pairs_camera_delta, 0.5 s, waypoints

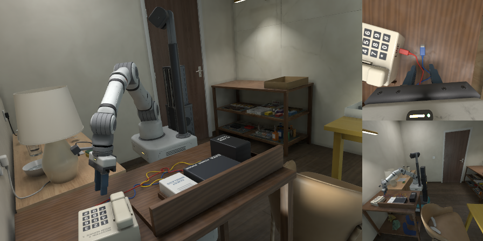R -271 233 835, -7 99 11, -67 -13 73, 34. Base. Camera 479, -11 -96 -27

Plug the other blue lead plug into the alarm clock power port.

position x=-23 y=+15 z=-14 rotation rx=+0.2 ry=+4.7 rz=+1.7
